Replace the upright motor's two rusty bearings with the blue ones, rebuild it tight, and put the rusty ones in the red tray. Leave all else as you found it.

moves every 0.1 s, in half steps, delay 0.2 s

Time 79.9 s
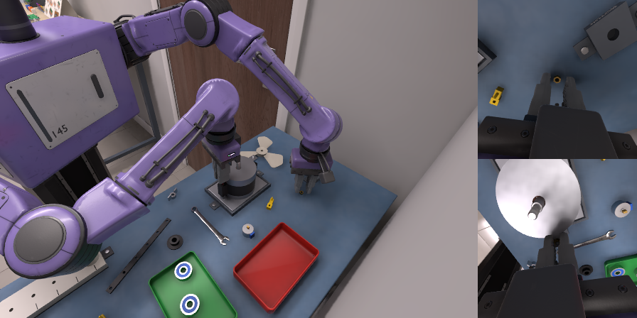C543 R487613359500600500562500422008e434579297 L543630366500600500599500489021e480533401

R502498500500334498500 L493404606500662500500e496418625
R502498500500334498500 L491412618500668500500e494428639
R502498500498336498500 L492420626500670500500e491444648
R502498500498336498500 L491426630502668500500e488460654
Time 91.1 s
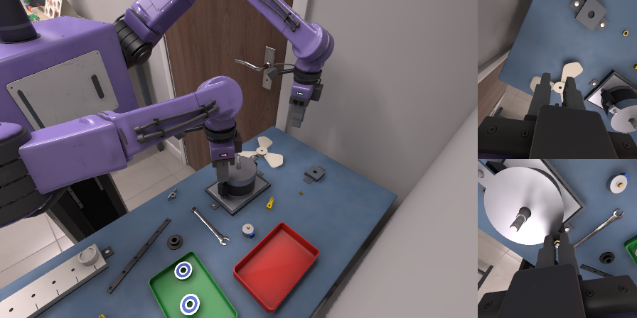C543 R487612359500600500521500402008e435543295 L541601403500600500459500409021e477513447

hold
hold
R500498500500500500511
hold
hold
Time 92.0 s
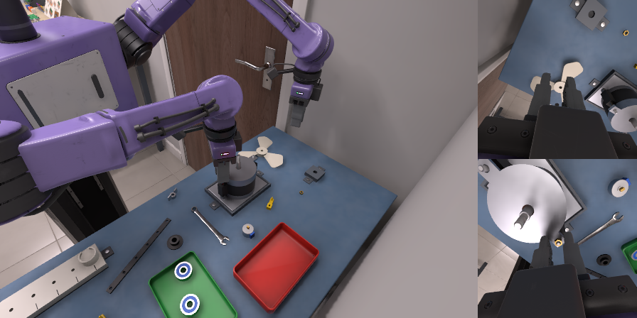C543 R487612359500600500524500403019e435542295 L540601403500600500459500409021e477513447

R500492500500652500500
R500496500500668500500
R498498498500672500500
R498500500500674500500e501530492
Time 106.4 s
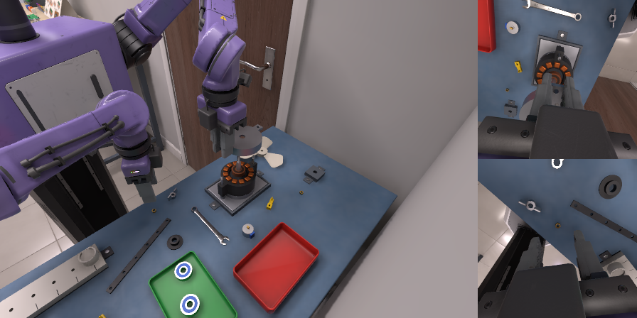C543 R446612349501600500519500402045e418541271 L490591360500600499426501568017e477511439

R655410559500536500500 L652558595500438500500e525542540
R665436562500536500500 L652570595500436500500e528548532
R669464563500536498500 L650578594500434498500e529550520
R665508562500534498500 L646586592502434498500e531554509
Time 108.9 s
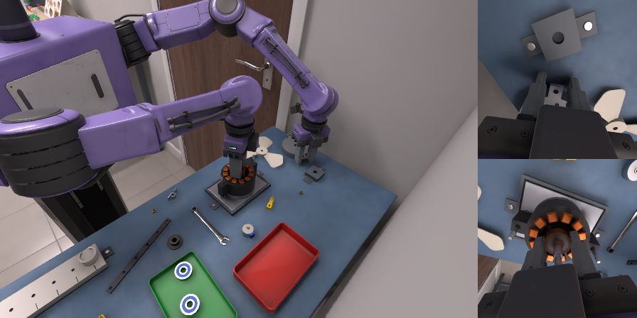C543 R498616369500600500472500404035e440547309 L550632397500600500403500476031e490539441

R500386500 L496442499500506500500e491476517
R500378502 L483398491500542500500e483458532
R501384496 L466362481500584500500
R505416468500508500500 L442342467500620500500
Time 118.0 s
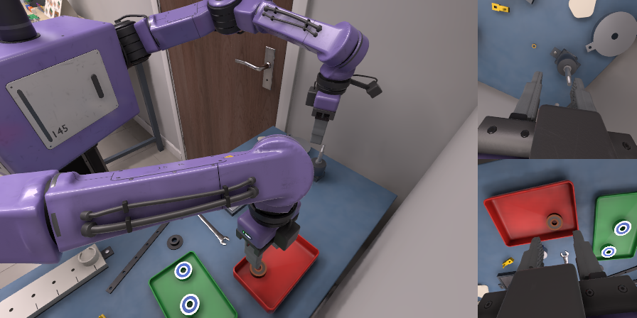C543 R509604306500600500428500431043e429544283 L546593378501600500533500594042e489535440

L343562443500390502500e481454493
L348576444500390502500e485460476
L365584452500398502500e489470466
L389586460500410502500
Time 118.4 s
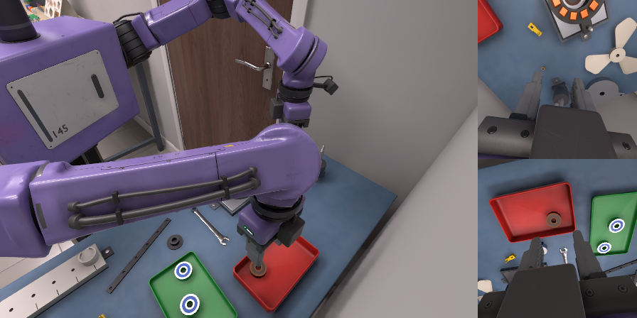C543 R509601306500600500428500431043e428542283 L524596369501600500479500598042e486527443

L423578475500436502500
L456566486
L479544495
hold
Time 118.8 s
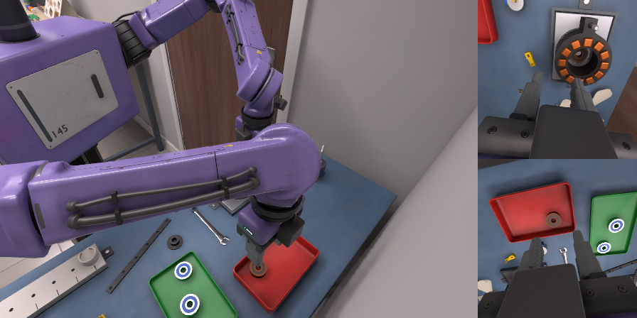C543 R509601305500600500428500431043e428542283 L506608363501600500436500577042e485523438

R500500500
L500504500
hold
hold
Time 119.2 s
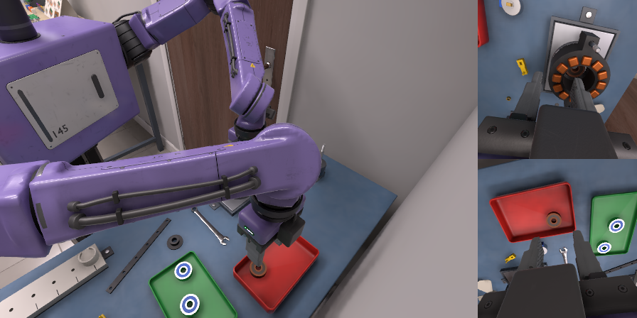C543 R509601306500600500428500431043e428542283 L504614362500600500431500572042e485524436

L500500500
hold
L500502500
L500508500
L500522500
L500542500
L500556500
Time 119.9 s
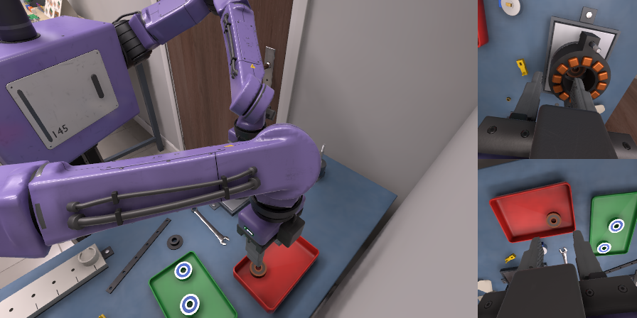C543 R509601305500600500428500431043e428542283 L504614362500600500431500572042e485524436

L500562500
L500552500
L500534500
L500518500
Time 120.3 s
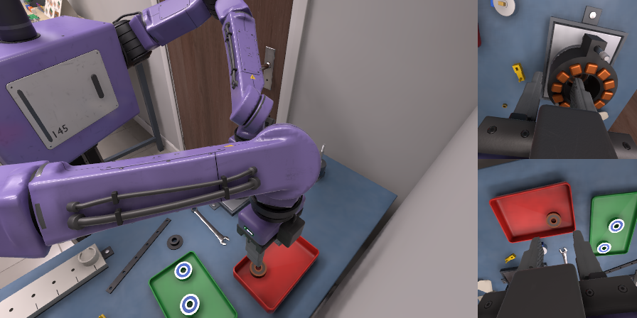C543 R509601305500600500428500431043e428542283 L504621362500600500431500572042e486527434

hold
hold
hold
hold
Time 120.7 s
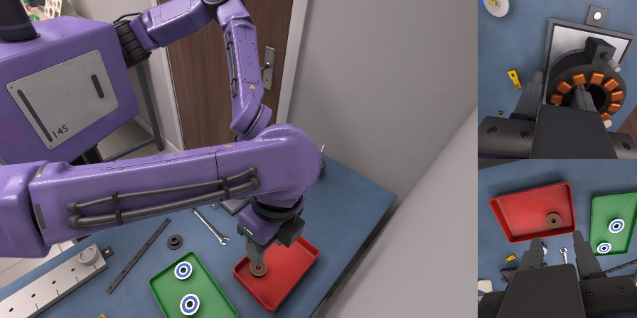C543 R509601305500600500428500431043e428542283 L504625362500600500431500572042e487529433

hold
hold
hold
L502500500
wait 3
L500500502500498500460
L500500500500498500460
L500498500500498500464
L500498500500500500500e503508505
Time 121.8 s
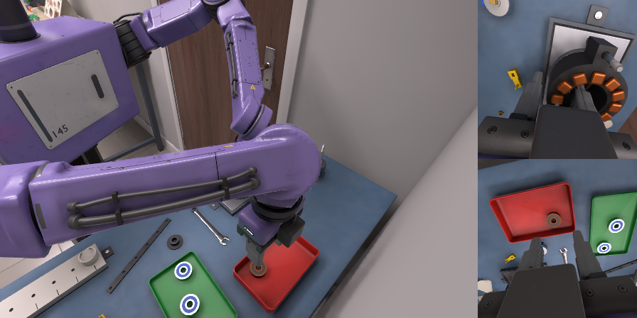C543 R509601305500600500428500431043e428542283 L504625362500600500431500572036e487529433

Le503506507
L498494502
L497486504
L497462504
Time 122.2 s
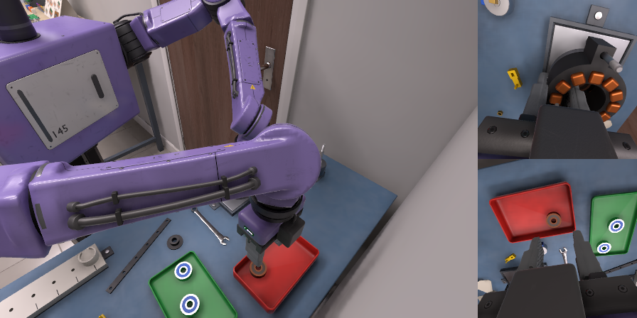C543 R509601305500600500428500431043e428542283 L504626362500600500431500572028e487529433

L497432504
L498400502
L496374501
L498370500
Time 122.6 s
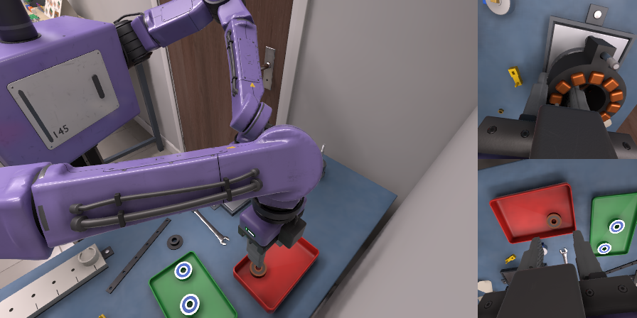C543 R510601305500600500428500431043e428542283 L504623362501600499431501572028e487528435

L498376500e475458519
L498406500e484474514
Le491486507
hold
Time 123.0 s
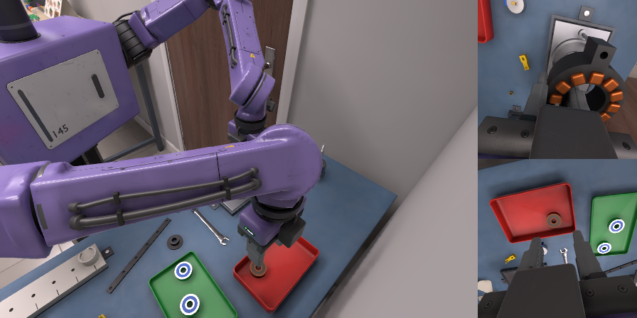C543 R509601305500600500428500431043e428542283 L504607363501600500431501572028e483521438

hold
hold
hold
L496488501504500503500
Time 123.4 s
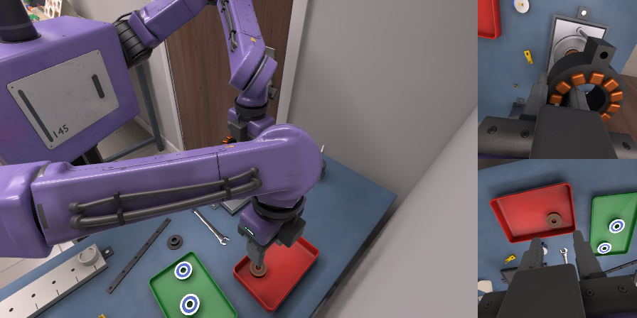C543 R510601305500600500428500431043e428542283 L504601363501600499431501572028e482519440

hold
R494502515500498500500 L513486506503500505500
R489506545500490500500 L550480517
R482514584500482500500 L595474530503500505500
R476522622498472500500 L639470544
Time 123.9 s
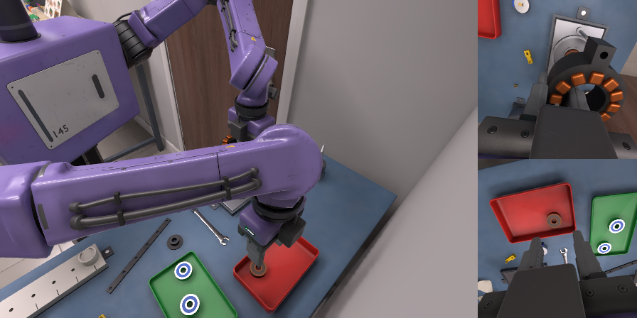C543 R509601305500600500428500431043e428542283 L504600362501600500431500572028e482519439

R472530650498468500500 L668470555
R468536663500464500500 L683470559
R468542667500462500500 L681472560
R466544667502462500500 L666474554e524560457
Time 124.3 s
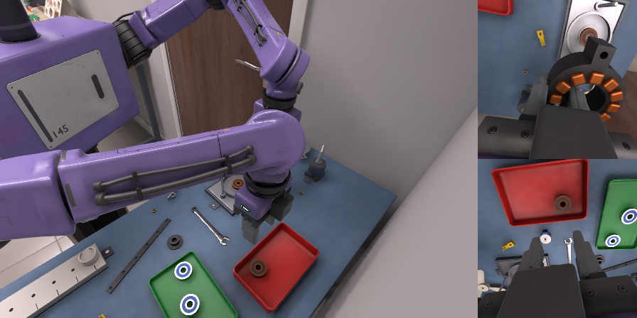C543 R507604320500600500436500423043e430542286 L521598367499600501431499572028e484522440

R466550665500462498500 L631478545e520556456
R466556665502462498500 L585482530e513540467
R466566653500464498500 Le505518480
R469574631502466500500
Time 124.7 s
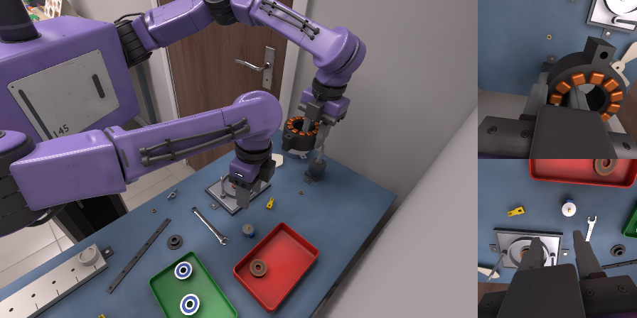C543 R503610344500600500451499413043e435545295 L547595375499600501431499572028e488531434

R476580598500472500500
R483582560
R491572531
R494548511
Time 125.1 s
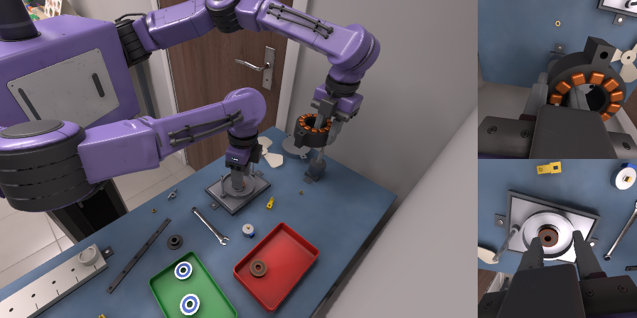C543 R499621365499600499468499405043e440550307 L552595377499600500431499572028e489533432

hold
hold
hold
R496500499
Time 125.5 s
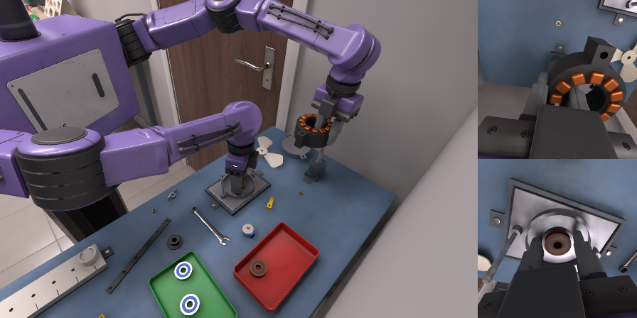C543 R498630369499600499472499404043e441555310 L553595377499600500431499572028e489533432

hold
hold
L494488501
L492486501
L490486501
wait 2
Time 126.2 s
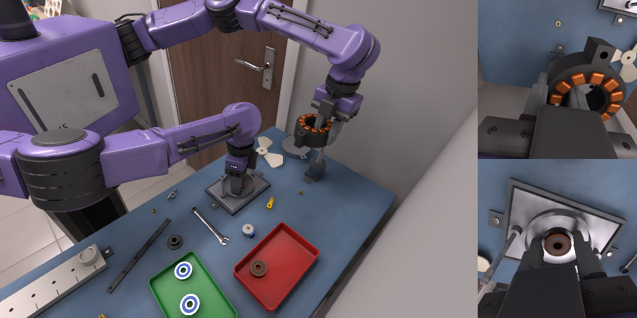C543 R498631369500600500472500404043e441556310 L552595377499600500431499572028e489533432

hold
hold
R498498500500500500460
R498498500500500500460
R496498499500500498460
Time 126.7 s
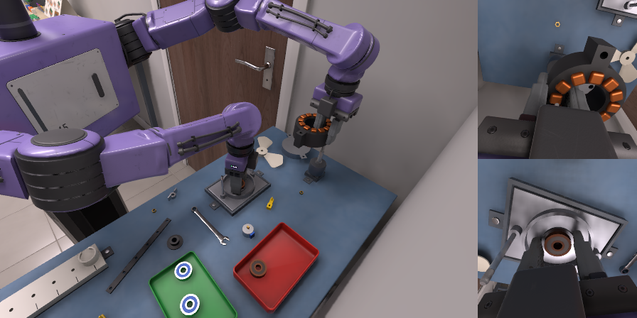C543 R498631369500600500472500404043e441556310 L552595377499600500431499572028e489533432

R496498499500500498490
R496486499500500498490
R498466500500500500490
R498442500
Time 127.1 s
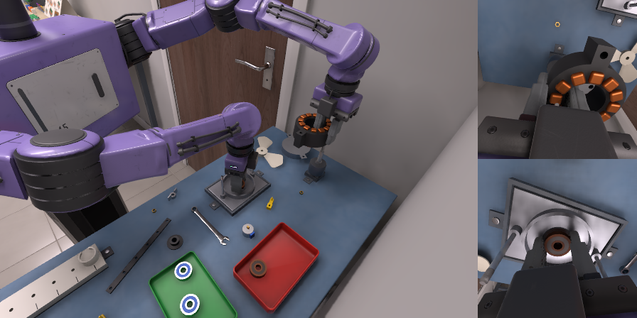C543 R498631369500600500472500404035e441556310 L552595377499600500431499572028e489533432

R498424500
R504424486500504500500
R516436460500514500500
R535454424500524500500
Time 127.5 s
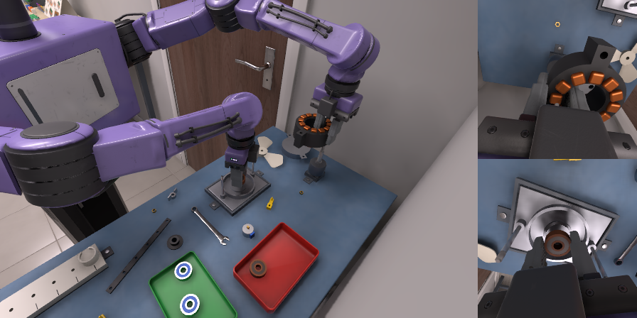C543 R498623369500600500471500404035e441552309 L552595377499600500431499572028e489533432

R552472388502536500500
R566488362500542500500
R572500349500548500500
R575510343500548498500
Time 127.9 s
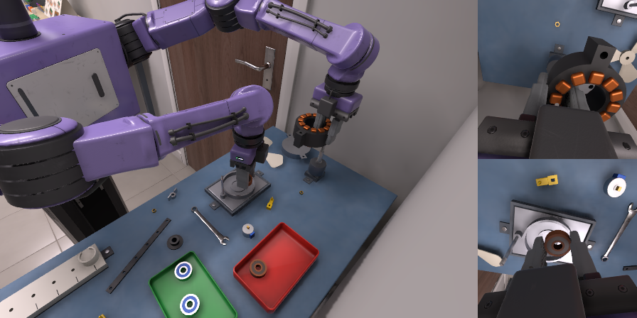C543 R504616358500600500460500408035e440548306 L552595377499600500431499572028e489533432

R575520345498548498500
R567528358498544498500
R553534384498540500500
R536532418498530500500
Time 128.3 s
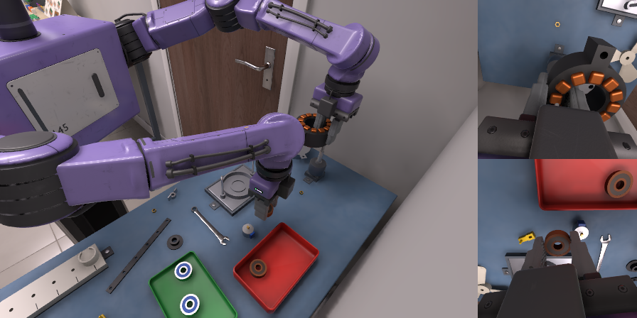C543 R515618336500600501439500420035e439551301 L552595377499600500431499572028e489533432

R519522452
hold
L493488503
R498500498500500498500
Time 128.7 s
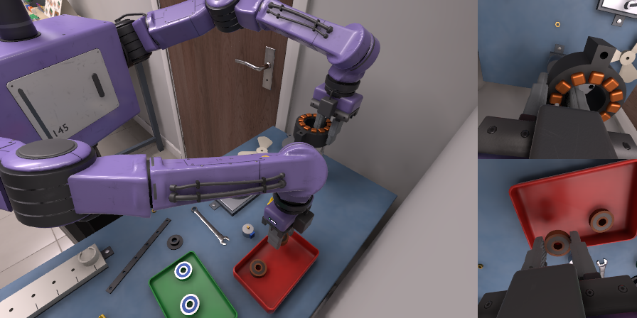C543 R521623323499600500428500431035e440556305 L552595377499600500431499572028e489533432

hold
hold
hold
R498502500
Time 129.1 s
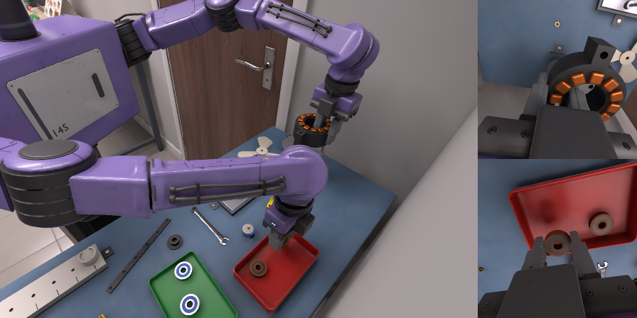C543 R522623322500600500428500431035e440556305 L552595377499600500431499572028e489533432

R498510500
R500526500
R498540500
R498546500
R496544501
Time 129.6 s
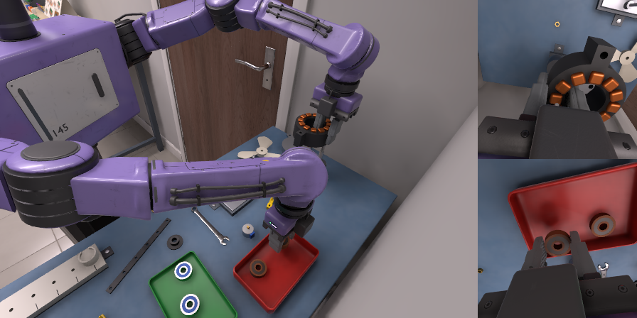C543 R522625322500600500428500431035e440557305 L552595377499600500431499572028e489533433

R498530500
hold
hold
hold
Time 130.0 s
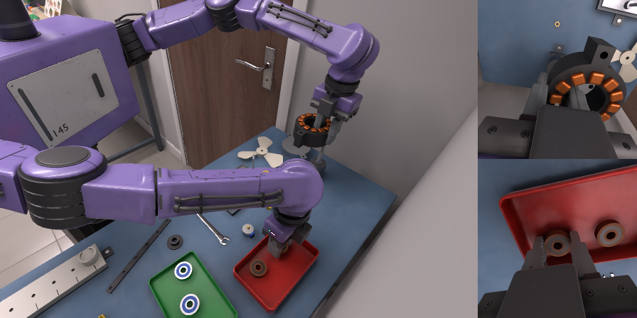C543 R522632322500600500428500431035e440561307 L552595377499600500431499572028e489533433

hold
R496500501500500500510
hold
hold
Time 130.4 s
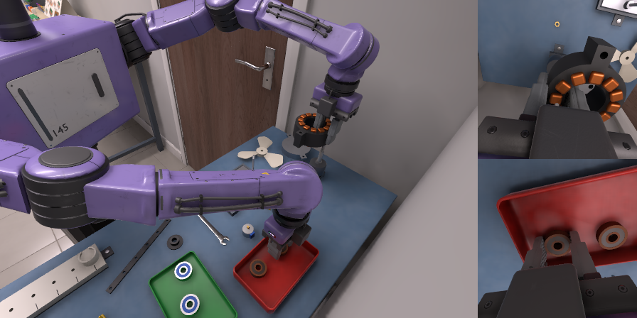C543 R522632322500600500428500431035e440562308 L552595377499600500431499572028e489533433

hold
R496492499
R496474499
R498452500
R498430500
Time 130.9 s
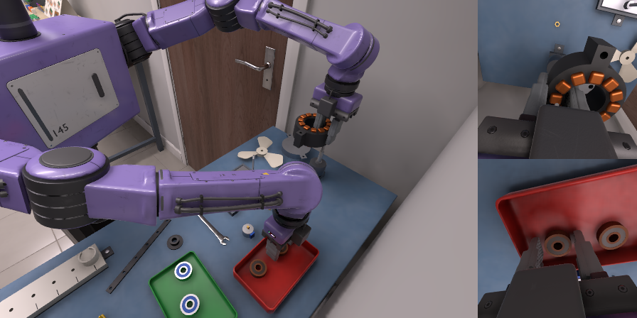C543 R522633323500600500428500431045e440562308 L552595377499600500431499572028e489533433

R492418499
R467424491
R432440482e459452389
R389460468e433454349 Le496496497
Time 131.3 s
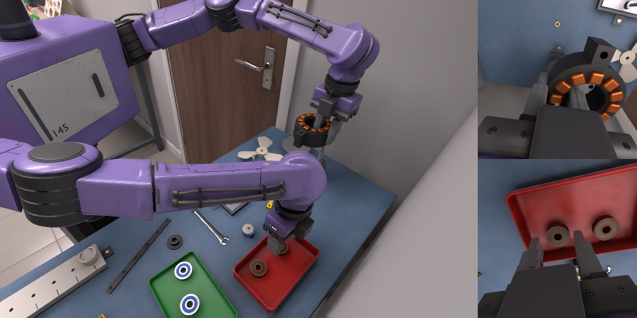C543 R522625322500600500428500431045e440558306 L552595377499600500431499572028e489533433

R354478459
R331490453
R319500454
R315512455
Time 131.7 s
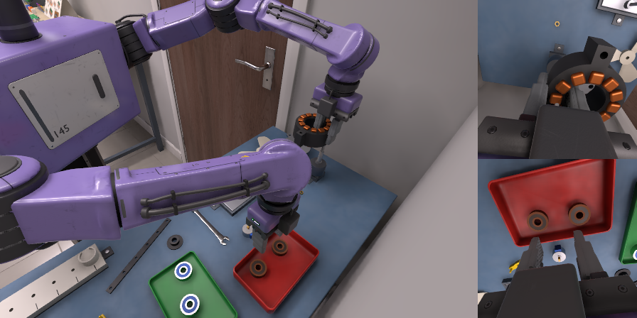C543 R511618319500600500428500431045e433550288 L552595377499600500431499572028e489533432

R320520456
R338534460
R365542468
R406548478
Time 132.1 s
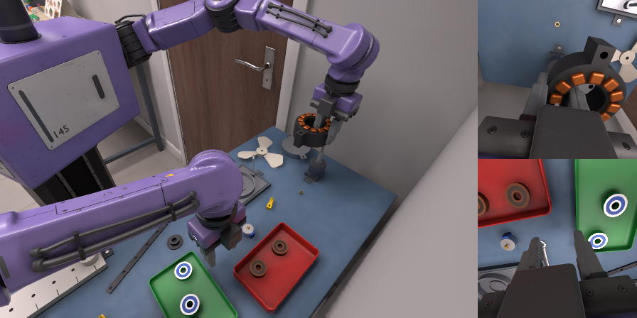C543 R485619312501600500428501431045e415547267 L552595377499600500431499572028e489533432

R445548488
R474536496
hold
hold
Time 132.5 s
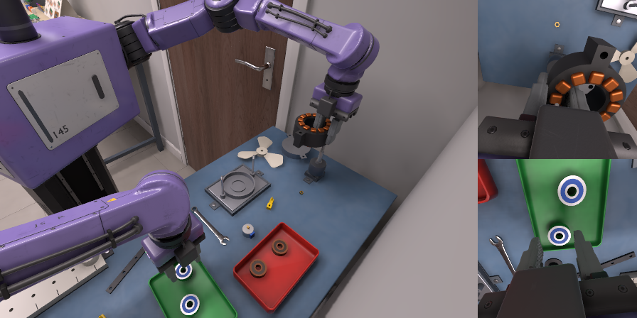C543 R469625308501600500428501431045e403549259 L552594377499600500431499572028e489533432

hold
R496500499
hold
hold
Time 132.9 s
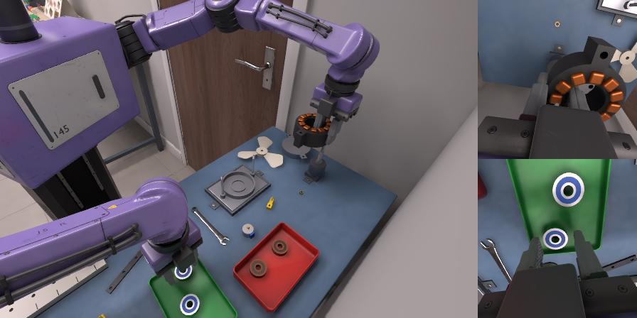C543 R468628308500600500428500431045e403550259 L552595377499600500431499572028e489533432

hold
R496498499
R494496499
hold
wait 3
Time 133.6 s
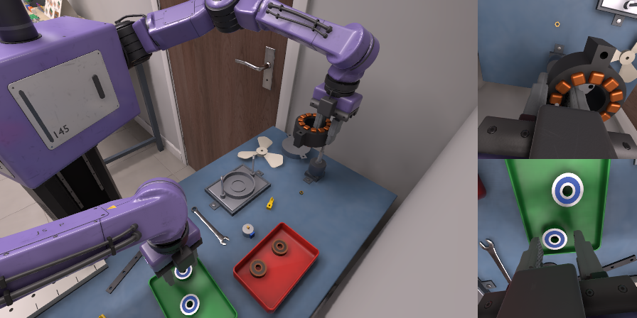C543 R468628308500600500428500431045e403550259 L552595377499600500431499572028e489533432

R499506504
R501512508
R501522508
R501524506
R500520502
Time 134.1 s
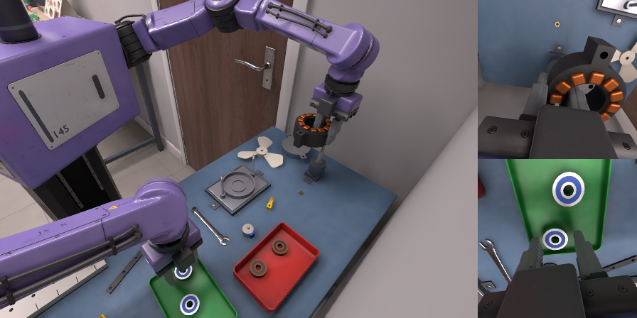C543 R468629308500600500428500431045e403551259 L552595377499600500431499572028e489533432

hold
hold
hold
hold
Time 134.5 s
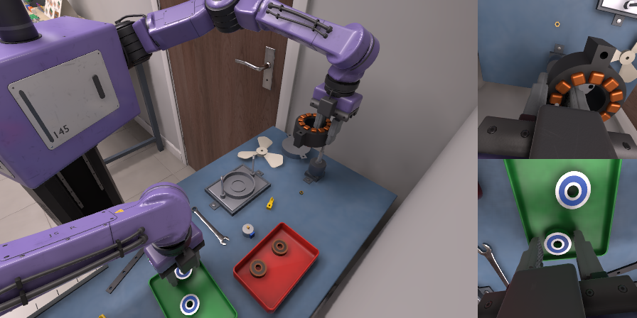C543 R469632309500600500428500431045e405552259 L552595377499600500431499572028e489533432

R496498501500500498460
R496498501500500498460
R496498499500500498463
R496498499500500500500
R496496499
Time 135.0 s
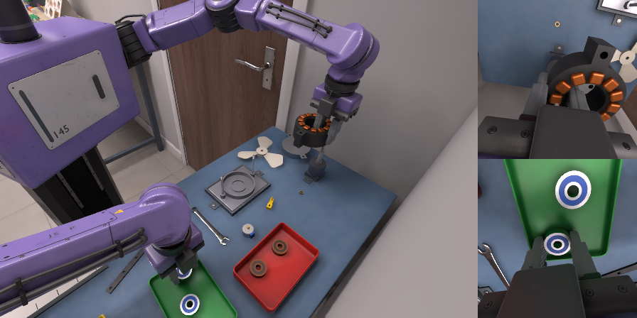C543 R468632309500600500428500431035e404552259 L552595377499600500431499572028e489533432

R498480500
R498460500
R498440500e490480497
R497428504
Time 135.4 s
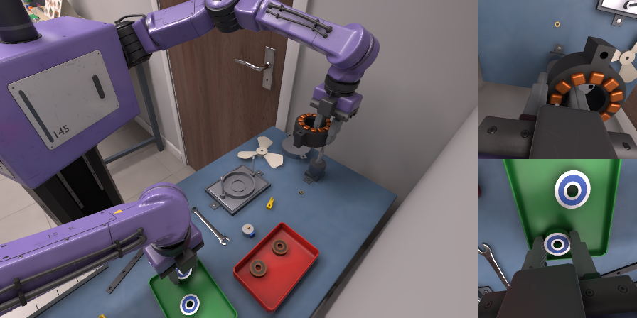C543 R468632309500600500428500431035e404552259 L552595377499600500431499572028e489533432

R507422523
R519420549
R537416582
R551416610
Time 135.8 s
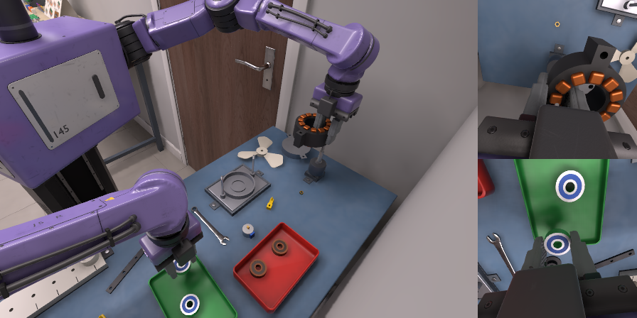C543 R469623309500600500428500431035e403549259 L552595377499600500431499572028e489533432

R560418630
R564426643
R567436649
R569448653
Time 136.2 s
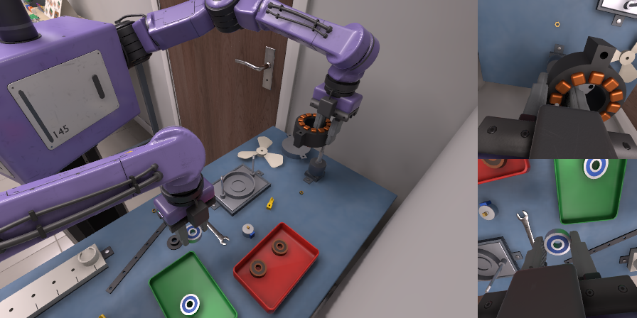C543 R475611322500600500428500431035e413543267 L552595377499600500431499572028e489533432

R570468656
R570492656e585512640
R566532647e575534638
R558570632e562556628
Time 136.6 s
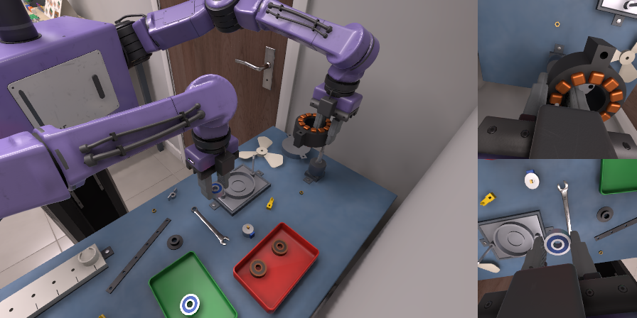C543 R486603344499600500428499431035e428539284 L552595377499600500431499572028e489533432

R542606599e546576600
R527624565e530580569
R515614535
R506588513
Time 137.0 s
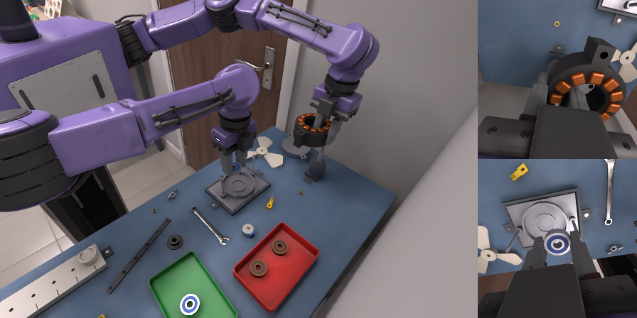C543 R495610364499600500428499431035e438545303 L552595377499600500431499572028e489533432

R501554504
hold
R496510499
hold
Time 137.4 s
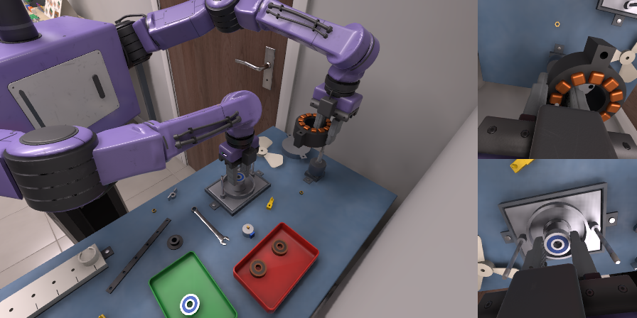C543 R498625369500600500428500431035e441554309 L552595377499600500431499572028e489533432

hold
hold
R496498499
R496502499
R496508499
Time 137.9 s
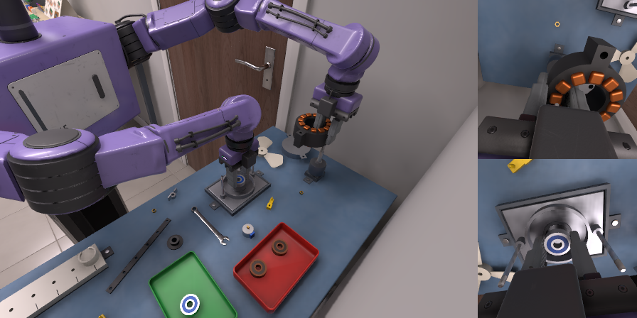C543 R498626369500600500428500431035e441555309 L552595377499600500431499572028e489533432

R496512499
R496514499
R496514499
R496514499
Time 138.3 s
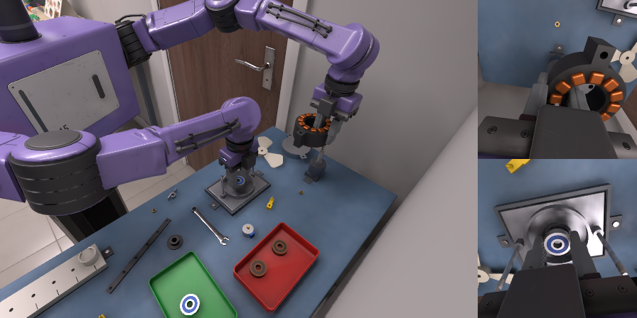C543 R498628369500600500428500431035e441555309 L552595377499600500431499572028e489533432

R496512499
R496508499
hold
hold
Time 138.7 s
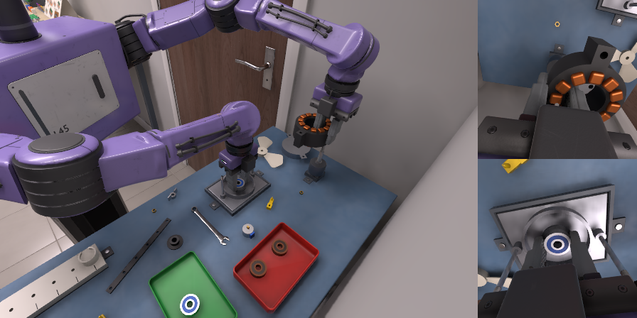C543 R498630369500600500428500431035e441557309 L552595377499600500431499572028e489533432

R496500499500500500510
hold
hold
R496484499
